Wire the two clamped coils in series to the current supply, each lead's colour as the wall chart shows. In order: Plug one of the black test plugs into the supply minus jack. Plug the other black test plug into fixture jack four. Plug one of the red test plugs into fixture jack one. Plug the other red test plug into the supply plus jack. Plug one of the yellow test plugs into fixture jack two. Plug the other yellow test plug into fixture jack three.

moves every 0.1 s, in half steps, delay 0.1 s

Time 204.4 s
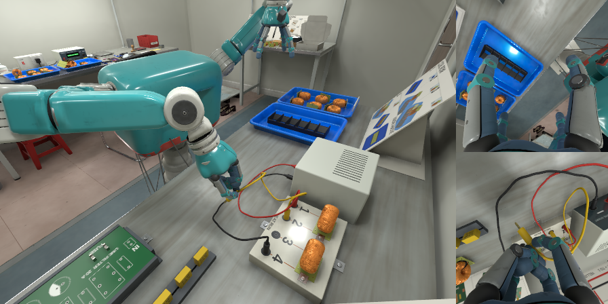C536 R506590333551586491584449484000t500516597i509500621m500485574r493500621e406541332 L536539448500600500432500427126t500573623i573500623m500427623r427500623e548509516

R568512456493504451500
R564522464494502455500
R550528479496500470500
R530526493497500484500
R514514498499500493500
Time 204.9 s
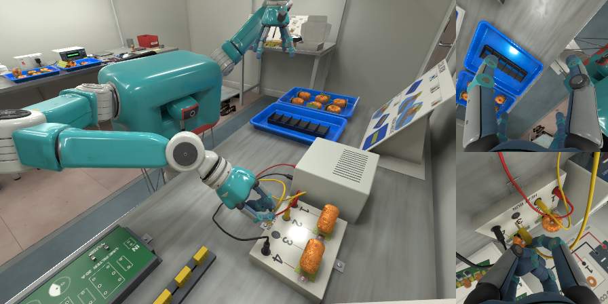C536 R522595323578561485560421486000t500516597i509500621m500485574r493500621e409551330 L536539448500600500432500427126t500573623i573500623m500427623r427500623e548509516

hold
R498498501
hold
R498498501499502498500
R498500501498508494500
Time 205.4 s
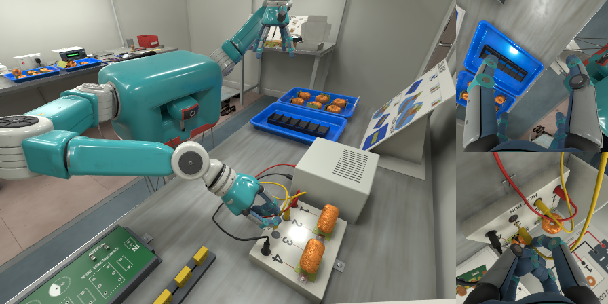C536 R523596323579560485558420486000t500516597i509500621m500484574r493500621e409552330 L536539448500600500432500427126t500573623i573500623m500427623r427500623e548508516

R498502501497516487500
R497502503496518485500
R497502503497516487500
R498500501498510491500
hold
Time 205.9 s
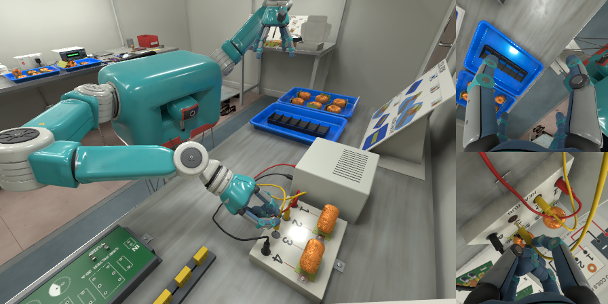C536 R523598323582551473547414482000t500516597i509500621m500485574r493500621e408559329 L536539448500600500432500427126t500573623i573500623m500427623r427500623e548509516

hold
hold
R500500503497500497500
R500504503496500495500
R498506501497500497500
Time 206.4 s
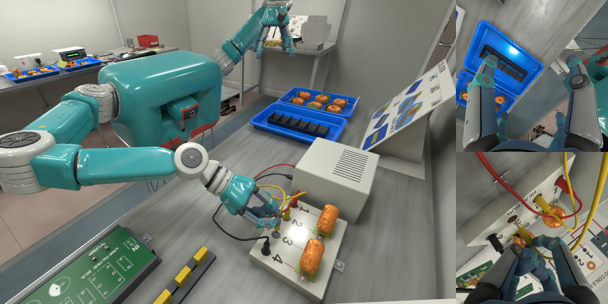C536 R523598324583549472546413483000t500516597i509500621m500484574r493500621e408561328 L536539448500600500432500427126t500573623i573500623m500427623r427500623e548509516

R498504501
R498506501e500500500
R498506501
hold
hold
